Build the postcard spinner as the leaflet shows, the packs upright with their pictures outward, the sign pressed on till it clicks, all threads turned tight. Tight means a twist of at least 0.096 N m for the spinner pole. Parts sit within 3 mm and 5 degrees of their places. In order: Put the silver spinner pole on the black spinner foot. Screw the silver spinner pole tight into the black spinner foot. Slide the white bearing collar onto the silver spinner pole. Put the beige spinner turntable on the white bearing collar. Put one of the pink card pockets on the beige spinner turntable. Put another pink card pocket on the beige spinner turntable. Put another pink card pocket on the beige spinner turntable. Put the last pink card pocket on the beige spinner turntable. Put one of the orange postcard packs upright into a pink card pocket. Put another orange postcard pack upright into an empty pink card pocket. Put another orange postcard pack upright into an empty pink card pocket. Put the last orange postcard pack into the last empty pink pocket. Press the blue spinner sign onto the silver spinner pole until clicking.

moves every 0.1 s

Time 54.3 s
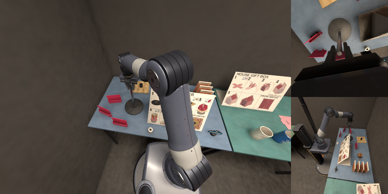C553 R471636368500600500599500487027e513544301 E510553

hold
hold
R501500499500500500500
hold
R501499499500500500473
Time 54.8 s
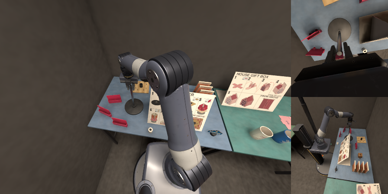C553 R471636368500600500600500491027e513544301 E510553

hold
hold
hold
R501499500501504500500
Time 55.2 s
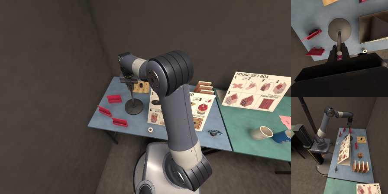C553 R471636368500600500600500491015e513544301 E510553

R501500500501522500500
R501500499500542501500
R501500499500553501500
R500500499500554501500
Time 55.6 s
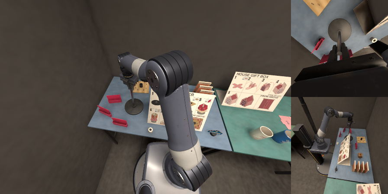C553 R471636368501600501582500443016e512544301 E510553

R501500499500555502500
R501500500501554502500
R501500499501554502500
R501500499501554502500
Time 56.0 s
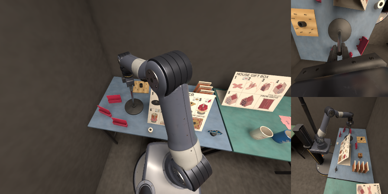C553 R471636368501600500526499403016e512545301 E510553

R500500499502554502500
R500500499502554501500
R500500499502554501500
R500500499502550501500
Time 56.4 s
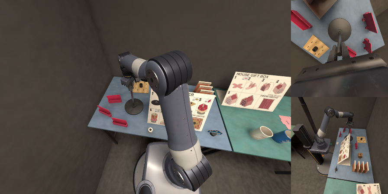C553 R471636368501600499441499419016e512545301 E510553

R500499499502532501500
R501499499502512500500
hold
hold
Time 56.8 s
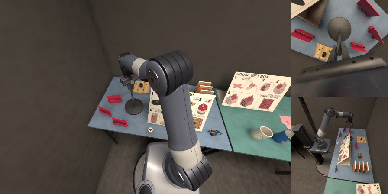C553 R471636368500600500421500439015e512544301 E510553

R501499498501501500540
hold
hold
hold
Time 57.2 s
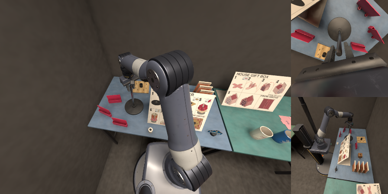C553 R471636368500600500420500440035e513544301 E510553

hold
hold
hold
hold
R501498500
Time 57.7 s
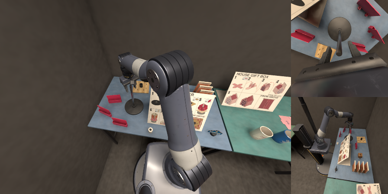C553 R471636368500600501420500440055e513544301 E510553

R501489499
R501478499
R501471498500500499500
R503473496500499498500
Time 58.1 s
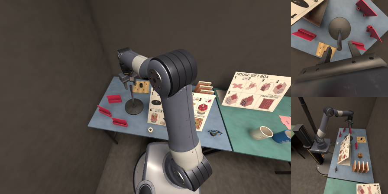C553 R471629368500600501420501440055e514542299 E510553

R512491484499495494500
R522513472498491490500
R526527465498488488500
R526533462496487488500
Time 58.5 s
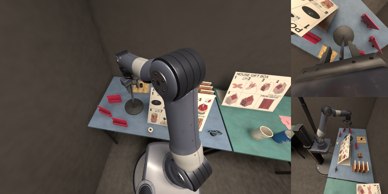C553 R478632358513599499429509431055e515539293 E510553

R523534462494487489500
R520535463493488489500
R517537462492487489500
R514539462491487490500
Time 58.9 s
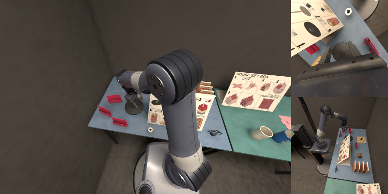C553 R487648341530595494446512417055e511540292 E510553

R512539464490489490500
R511540466490490489500
R511541467489491489500
R512540468489493489500
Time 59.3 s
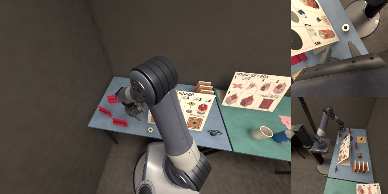C553 R492665326547587486461506408055e501547297 E510553

R514537471491495490500
R514531476493496490500
R512522483495498492500
R509514490497499494500
